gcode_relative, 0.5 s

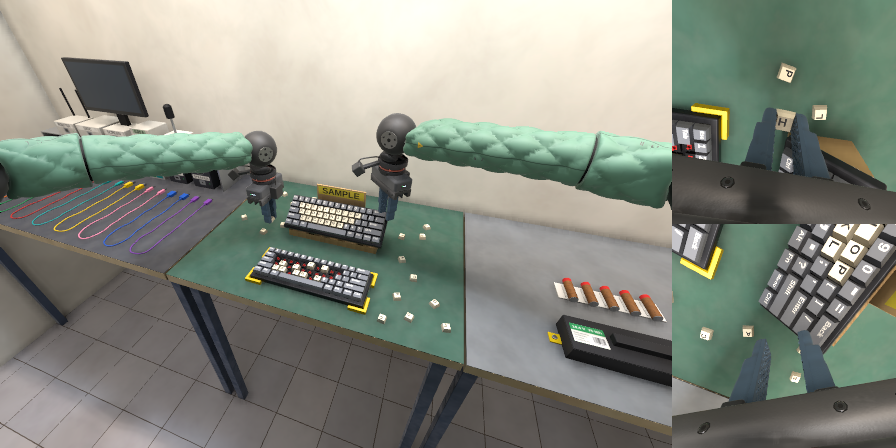R 802 -10 128, 0 0 -100, 84 55 0, 28. L 813 321 67, 0 0 -100, 97 -23 0, 16. Camera 151 17 568, 79 13 -60, 16 -99 0

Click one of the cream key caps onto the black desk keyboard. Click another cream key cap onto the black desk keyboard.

T1 G91 G1 X48.5 Y-92.4 Z-31.2 A-0.2 B0.0 C-17.7 S28.0
T2 G91 G1 X-47.5 Y-31.6 Z3.9 A0.1 B-0.1 C-21.1 S0.0
